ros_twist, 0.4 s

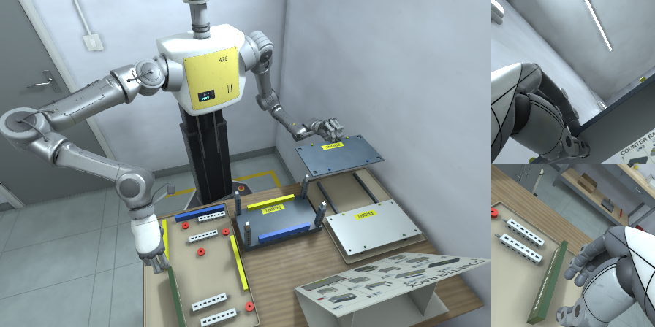R 584 -410 162, 0 0 -100, 97 -24 0, 37, tips 14 24 135, 25 77 136, 7 77 136, -11 43 72. L 492 343 202, 97 -23 -10, -9 5 -99, 0, tips 14 -27 137, 22 -43 118, 6 -43 117, -11 -41 115. Base. Camera 1001 -354 871, -62 34 -71, 50 87 -2

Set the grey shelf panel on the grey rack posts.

right_twist: {linear: {x: 0.001, y: -0.003, z: -0.001}, angular: {x: 0.00, y: 0.00, z: 0.00}}
right_gripper: {position: 0.037}
right_thumb: {thumb_x: 0.000, thumb_y: 0.000, thumb_z: 0.000}
right_index: {index_x: 0.000, index_y: 0.000, index_z: 0.000}
right_middle: {middle_x: 0.000, middle_y: 0.000, middle_z: 0.000}
right_ring: {ring_x: 0.000, ring_y: 0.000, ring_z: 0.000}
left_twist: {linear: {x: 0.027, y: -0.226, z: 0.014}, angular: {x: 0.03, y: 0.00, z: -0.04}}
left_gripper: {position: 0.000}
left_thumb: {thumb_x: 0.000, thumb_y: 0.000, thumb_z: 0.000}
left_index: {index_x: 0.000, index_y: 0.000, index_z: 0.000}
left_middle: {middle_x: 0.000, middle_y: 0.000, middle_z: 0.000}
left_ring: {ring_x: 0.000, ring_y: 0.000, ring_z: 0.000}
cmd_vel: {linear: {x: 0.000, y: 0.000}, angular: {z: 0.000}}
